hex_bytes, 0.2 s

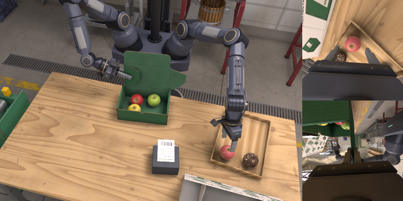R -88 1078 1055, 92 34 -18, 18 2 98, 8. L 377 1142 703, 6 97 -23, -20 24 95, 82. Base. Camera 1246, 2 77 64, 100 -2 0

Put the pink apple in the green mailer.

800800800800800800EFA7F8806948800800800420800800800
